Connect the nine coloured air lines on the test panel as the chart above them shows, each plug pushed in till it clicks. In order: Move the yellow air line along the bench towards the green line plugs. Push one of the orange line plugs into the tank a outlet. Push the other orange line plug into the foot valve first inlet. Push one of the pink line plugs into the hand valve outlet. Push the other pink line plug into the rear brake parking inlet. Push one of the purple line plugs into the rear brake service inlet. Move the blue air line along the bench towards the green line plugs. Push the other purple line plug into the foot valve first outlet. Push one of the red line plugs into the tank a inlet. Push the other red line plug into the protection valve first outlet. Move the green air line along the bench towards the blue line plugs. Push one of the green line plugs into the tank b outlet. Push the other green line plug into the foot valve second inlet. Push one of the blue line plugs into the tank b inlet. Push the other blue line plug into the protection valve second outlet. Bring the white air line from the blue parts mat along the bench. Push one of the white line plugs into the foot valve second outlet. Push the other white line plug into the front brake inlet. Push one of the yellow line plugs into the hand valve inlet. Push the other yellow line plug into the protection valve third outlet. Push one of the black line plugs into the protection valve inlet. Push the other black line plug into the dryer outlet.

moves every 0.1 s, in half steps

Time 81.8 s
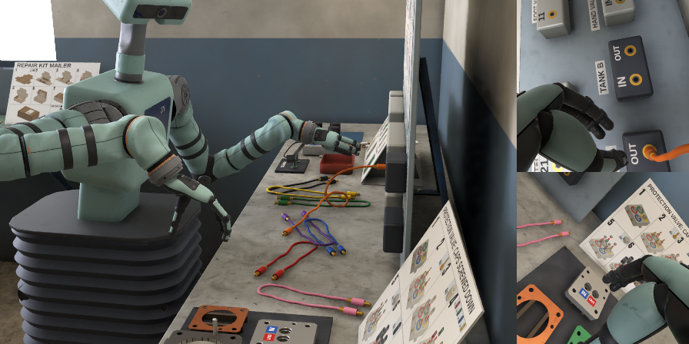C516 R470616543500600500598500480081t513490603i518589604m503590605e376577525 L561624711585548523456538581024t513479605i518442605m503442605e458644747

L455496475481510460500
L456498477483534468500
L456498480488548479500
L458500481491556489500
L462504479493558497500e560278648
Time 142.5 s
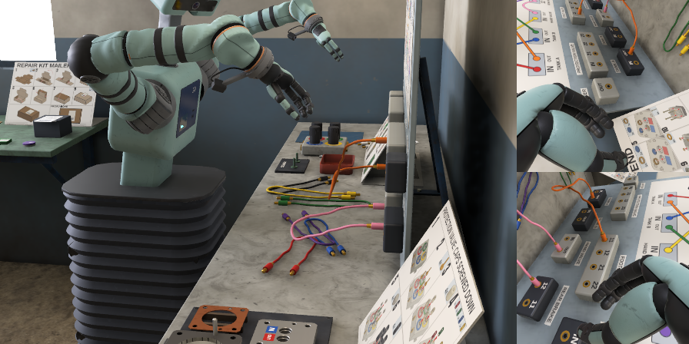C516 R518571585553579468551500586027t513520605i518559606m504559606e415543594 L562571810560579510484500599027t512480604i518441605m503441606e467556846

B500493500
B500486500
B500479500
B500473500
B500466500
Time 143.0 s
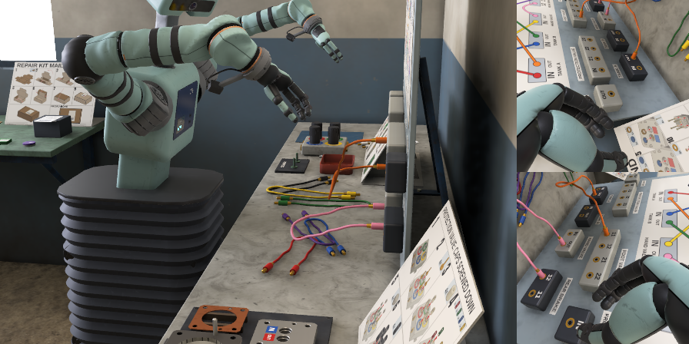C516 R516570577553579468551501586027t513520605i518559606m504559606e413544585 L560571802560579509484500599027t512480604i518441605m503441606e465556837

B500461500
B500456500
B500450500
B500445500
B500441500
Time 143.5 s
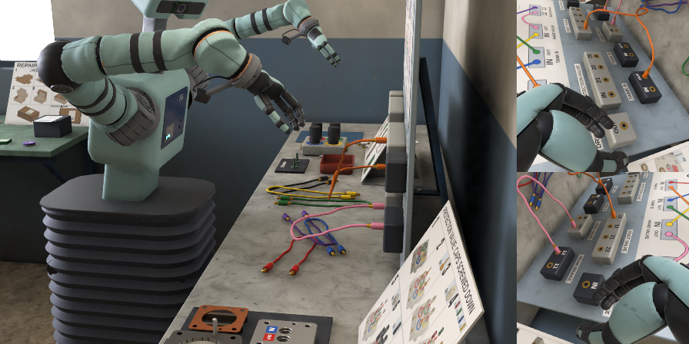C516 R511570552553579468551501586027t513520605i518559606m504559606e408543560 L555571777560579509484500599027t512480604i518441605m503441606e460556811

B500438500
B499435499
B499433499
B500431500
B500429500
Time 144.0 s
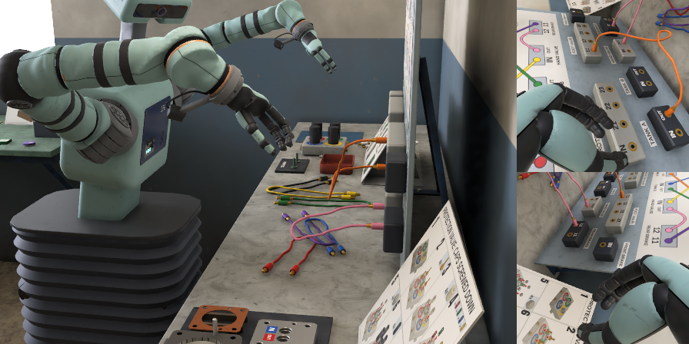C516 R504570515553579468551500586027t513520605i518559606m504559606e401543525 L548571741561579509485500599027t512480604i518441605m503441606e453556776

B500428500
B500429500
B500430500
B500431500
B499432500
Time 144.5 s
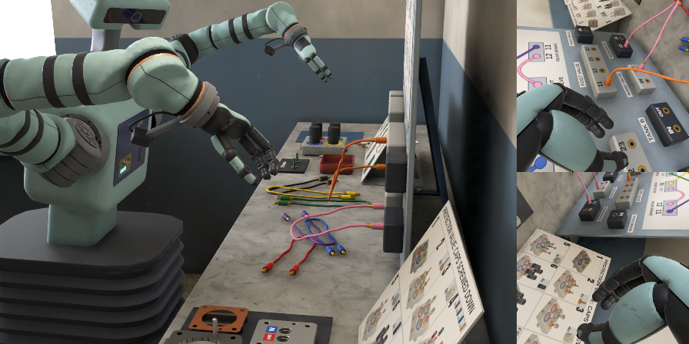C516 R496571476553579468551500586027t513520605i518559606m504559606e393543486 L540571701561579510485500599027t512480604i518441605m503441606e445556737

B499435499
B500438499
B500442500
B500446500
B500451500
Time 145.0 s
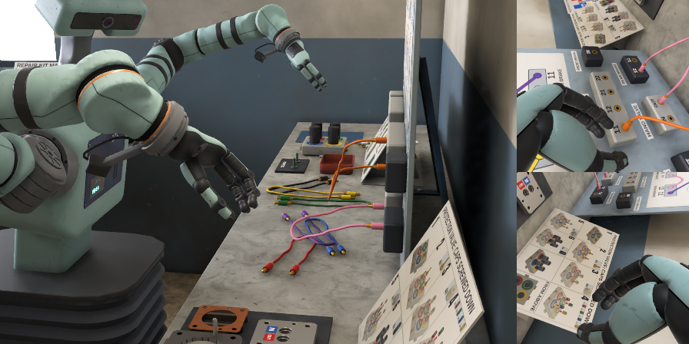C516 R489571443553579469551500586027t513520605i518559606m504559606e386544453 L534570668561579510485500599027t512480604i518441605m503441606e439556704

B500457500
B500462500
B500467500
B500473500
B500480500
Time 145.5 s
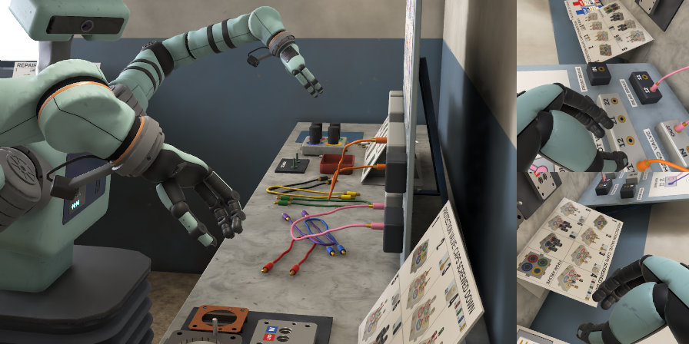C516 R485571423553579469551500586027t513520605i518559606m504559606e382543433 L530570648561579510485500599027t512480604i518441605m503441606e435556684

B500487500
B500494500
hold
hold
hold
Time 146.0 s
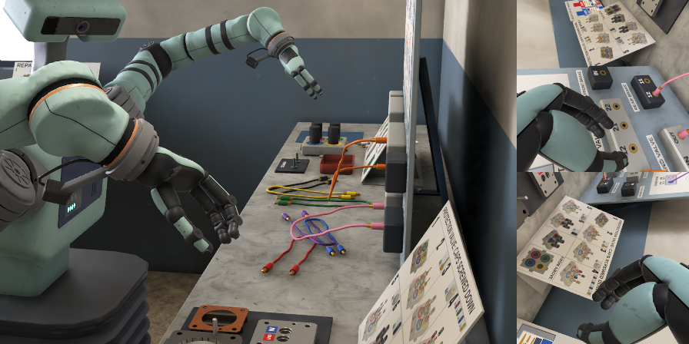C516 R485570420553579468551500586027t513520605i518559606m504559606e382543430 L529571646560579509485500599027t512480604i518441605m503441606e434556681

hold
hold
hold
hold
hold
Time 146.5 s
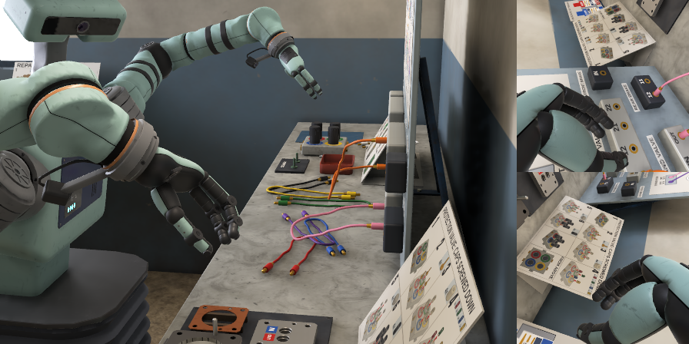C516 R485571420553579468551500586027t513520605i518559606m504559606e382543430 L529571645561579510485500599027t512480604i518441605m503441606e434556681

L495508508499506498500
L495520515495514496500
L490536527488528491500
L488554539480536486500
L485562546473524481500
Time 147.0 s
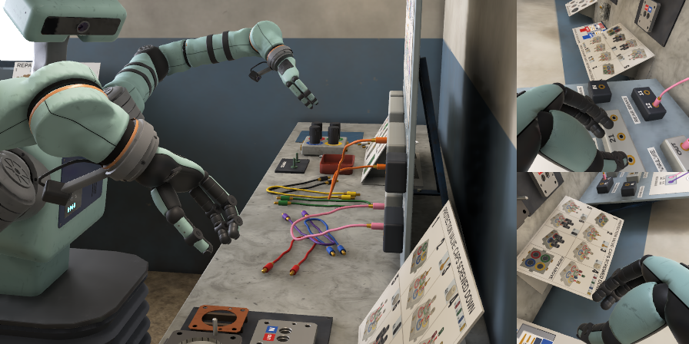C516 R485571420553579468551500586027t513520605i518559606m504559606e382543430 L528577649565576495501507600027t512480604i518441605m503441606e431558682

L485564549467502480500
L485564546476476484500e448538510
L485562541488456491500
L483558538493448497500
L483558538497444499500
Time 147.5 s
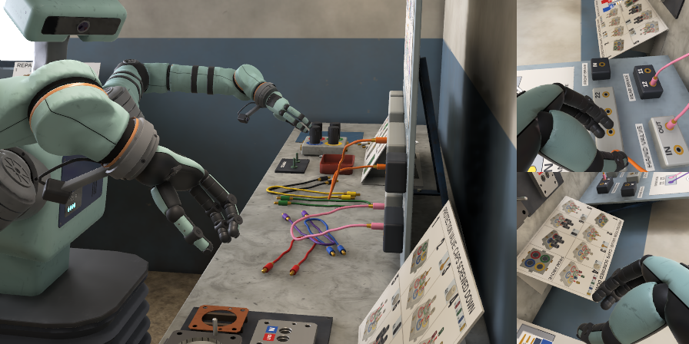C516 R485570420553579468551500586027t513520605i518559606m504559606e382543430 L525597663577564496482527595027t512480604i518441605m503441606e417567684

L486560539500444500500
L488558539501446502500
L490558541500446504500
L491558540500444504500
L493558539500444504500
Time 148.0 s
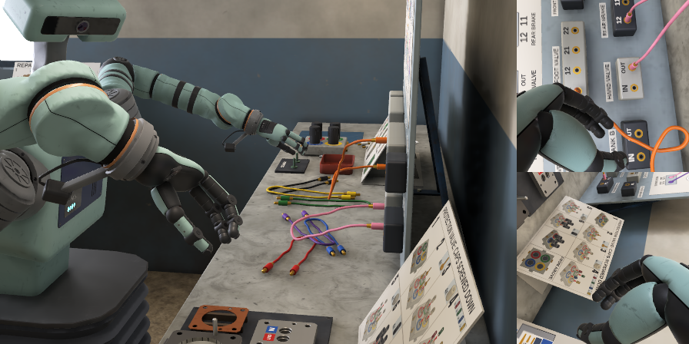C516 R485571420553579468551500586027t513520605i518559606m504559606e382544430 L522613674569566531440527576027t512480604i518441605m503441606e411564683

L493558539501446506500
L493562539500446507500
L494564536498444508500
L494562536498444508500e581490496
L495562535498446508500e594496491
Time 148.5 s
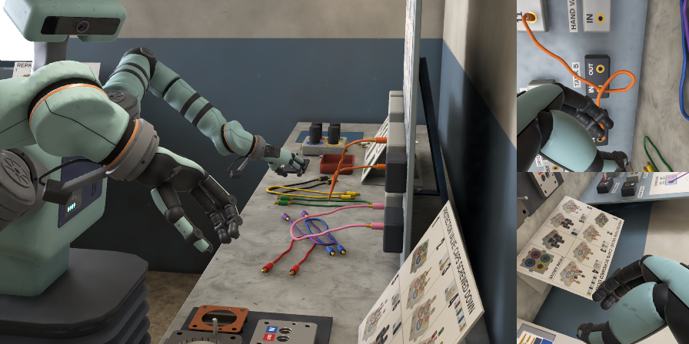C516 R485571420553579468551500586027t513520605i518559606m504559606e382543430 L519631686540570559409522535027t512480604i518441605m503441606e426558683

L498566532496446509500
L497566527493446509500
L501560521493446509500
L502552515492450507500
L503536505495464503500e555526483
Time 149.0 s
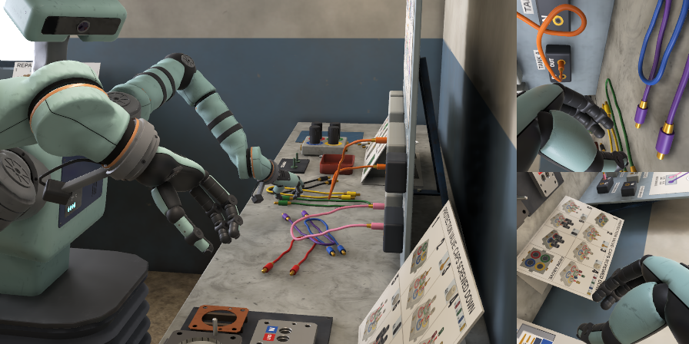C516 R485571420553579468551500586027t513520605i518559606m504559606e382543430 L517651696497576565403514480027t512480604i518441605m503441606e450562678

L503520498497478502500
L501508497498490501500
hold
hold
hold
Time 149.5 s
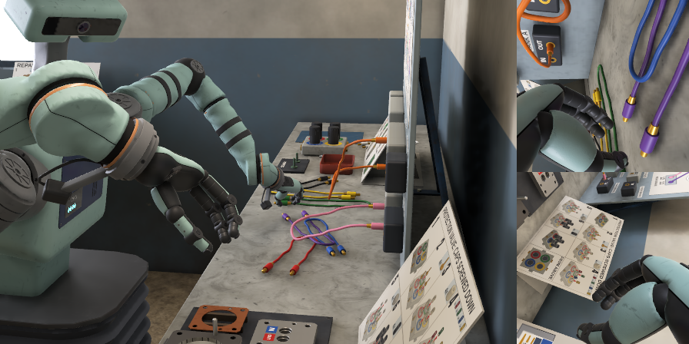C516 R485571420553579468551500586027t513520605i518559606m504559606e382543430 L517654696490577563405512470027t512480604i518441605m503441606e454565677

hold
hold
L500498500
L500498500
L500498500
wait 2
L496512500
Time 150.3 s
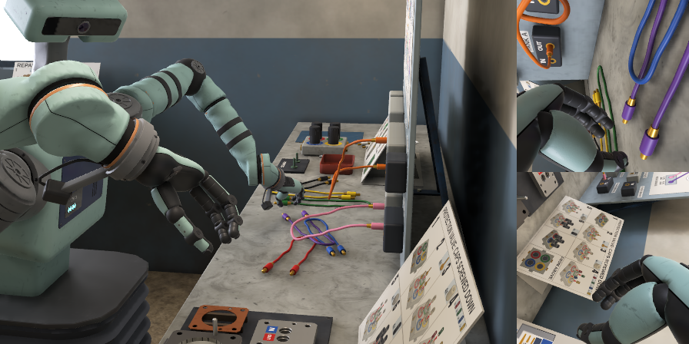C516 R485571420553579468551500586027t513520605i518559606m504559606e382544430 L517654696490577563405512470027t512480604i518441605m503441606e454565677

L494526501
L494530501497498499500
L497530499
L498524501
L498516501
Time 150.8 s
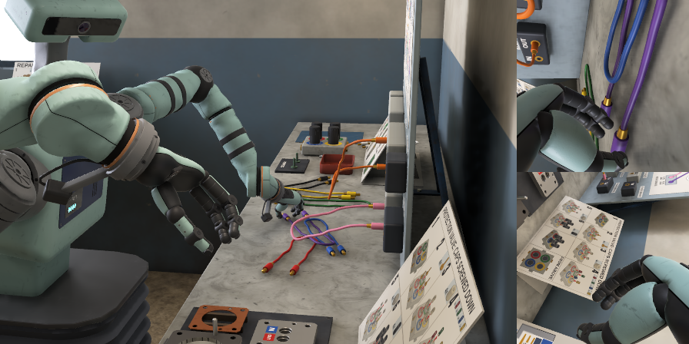C516 R485571420553579468551500586027t513520605i518559606m504559606e382544430 L517662696490577563406512470027t512480604i518441605m503441606e459569675

L497510499
L497506499
hold
Lt501501500
Lt502501500
hold
Lt502499500i500503500m500504499
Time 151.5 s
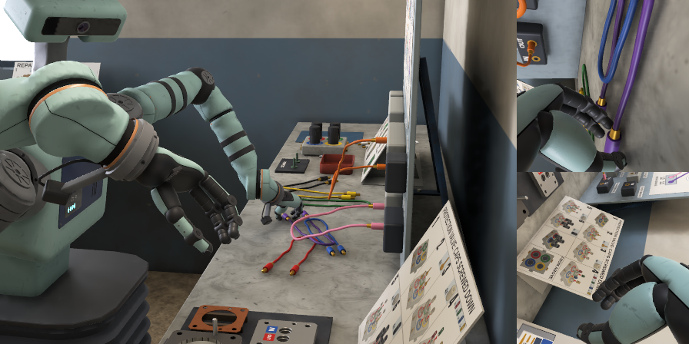C516 R485571420553579468551500586027t513520605i518559606m504559606e382544430 L516664696490577563405512470026t511480604i518441605m503441606e460570675

Lt501496501i500505500m500506500
hold
Lt501496500i500505500m500505500
Lt502494500i500505500m500506500
Lt501494500i500505500m500506500
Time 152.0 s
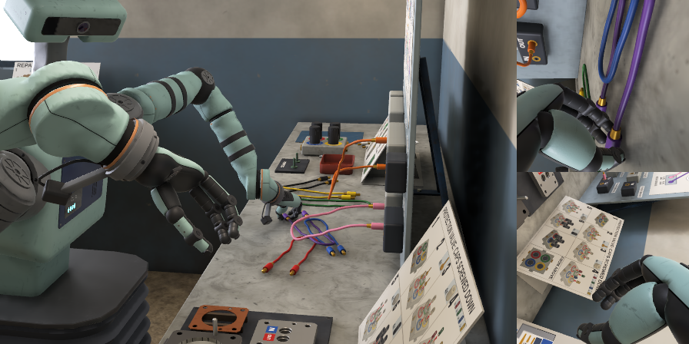C516 R485571420553579468551500586027t513520605i518559606m504559606e382544430 L516664696490577563406512470015t512475605i518446606m503448605e460570675

L498498501t501495500i500506500m500505500
Lt501499500i500507500m500501500
Lt501497499i500503499m500502499
Lt501490497i499506497m500504498
Lt502482494i499510495m500506497
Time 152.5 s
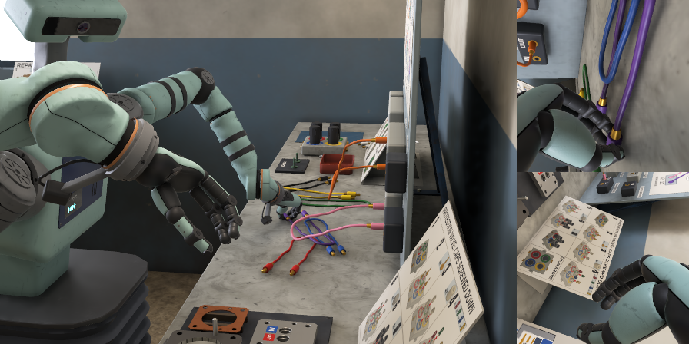C516 R485571420553579468551500586027t513520605i518559606m504559606e382544430 L516664696490577563406512470009t512473605i518450606m503452605e460570675

Lt502479492i499513495m501507497
Lt501485495i500509497m501505498
hold
Lt502484494i500510496m500506497
Lt502482494i499512496m500507497
